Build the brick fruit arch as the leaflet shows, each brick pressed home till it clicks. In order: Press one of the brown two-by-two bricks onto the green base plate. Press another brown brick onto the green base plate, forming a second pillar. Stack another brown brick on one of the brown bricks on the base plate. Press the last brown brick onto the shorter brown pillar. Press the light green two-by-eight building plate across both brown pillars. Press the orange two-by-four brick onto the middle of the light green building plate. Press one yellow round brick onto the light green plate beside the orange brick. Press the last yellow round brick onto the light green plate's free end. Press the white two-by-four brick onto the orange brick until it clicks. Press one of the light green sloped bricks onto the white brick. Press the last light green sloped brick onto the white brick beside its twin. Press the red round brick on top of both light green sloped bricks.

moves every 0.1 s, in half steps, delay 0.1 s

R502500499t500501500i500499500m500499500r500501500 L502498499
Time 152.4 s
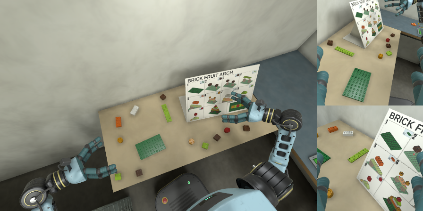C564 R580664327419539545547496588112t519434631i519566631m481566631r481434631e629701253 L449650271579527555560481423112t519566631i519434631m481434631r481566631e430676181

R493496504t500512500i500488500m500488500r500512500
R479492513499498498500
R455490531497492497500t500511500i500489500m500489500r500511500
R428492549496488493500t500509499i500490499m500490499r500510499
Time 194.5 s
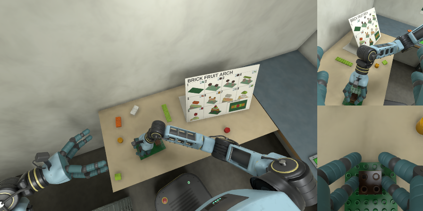C564 R470717289452585477458501591020t519482631i519518631m481521632r481479632e570678281 L448625271579527555560480423112t519566631i519434631m481434631r481566631e430651181

R502512499r500522491
R502514499m500477491
R502516499r500523491
R502518499m500477491
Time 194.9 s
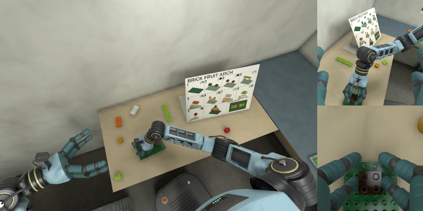C564 R470719289452585477458501591020t519482631i519518631m481521632r481479632e570678281 L448625271579527555560480423112t519566631i519434631m481434631r481566631e430651181

Rm500476490r500524490
hold
Rm500476490r500525490
Rm500475490
Rr500526490
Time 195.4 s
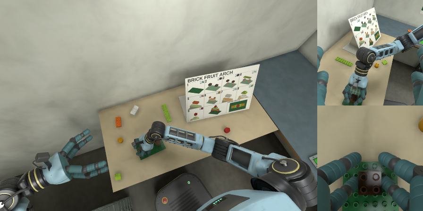C564 R470720289452585478458500591020t519482631i519518631m481520631r481479631e570678281 L448625271579527555560480423112t519566631i519434631m481434631r481566631e430651181

Rm500498500r500503500
Rt500493502i500507502m500505502r500496502
Rt500478504i500523504m500520504r500481504
Rt500463502i500538502m500531502r500466501
Rt500461498i500542498m500538498r500460498
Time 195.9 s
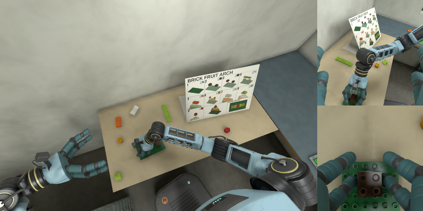C564 R470721289453585477458501591043t519469634i519529634m481530634r481470634e570678280 L448625271579527555560480423112t519566631i519434631m481434631r481566631e430651181

Rt500472496m500531496
Rt500485496
Rt500494499
Rr500497499
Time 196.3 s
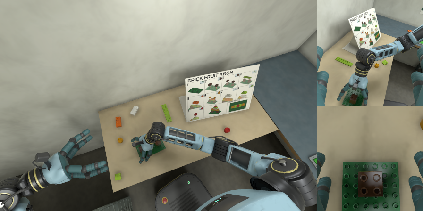C564 R470721289452585477458501591112t519436631i519564631m481564632r481436632e570678280 L448625271579527555560480423112t519566631i519434631m481434631r481566631e430651181

R502496499t500505501i500494500m500494500r500505500
R503482500t500512500i500488500m500488500r500511500
R505470503i500488500m500488500r500511500
R514468517502506499500t500510499i500489499m500489499r500510499
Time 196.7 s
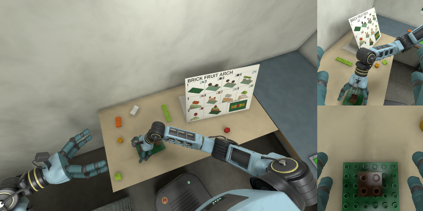C564 R470720289452585477458501591100t519442632i519558631m481558632r481441632e570678280 L448625271579527555560480423112t519566631i519434631m481434631r481566631e430651181

R523474530502512496500t500511499i500489499m500489499r500510499
R528486542502524493500t500511496i500488495m500489496r500510499e514502504
R530494548504534489500t500512490i500487489m500488489r500511493
R533500551505542488500t500517483i500482482m500483483r500513487
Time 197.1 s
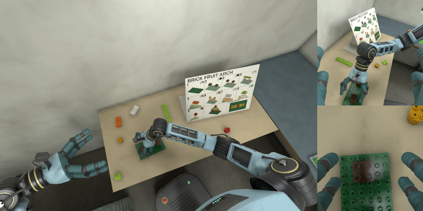C564 R473716294453586482466501594073t519455629i519544629m481545630r481453631e572677282 L448625271579527555560480423112t519566631i519434631m481434631r481566631e430651181

R534504552504546486500t500515485i500485485m500485484r500517483
R534506552503546485500t500506496i500495497m500493496r500511493
R533508554503546485500t500505498i500491497m500490496r500513495e510490521
R534508555501548483500t500502498i500498497m500498497r500504495e512482535
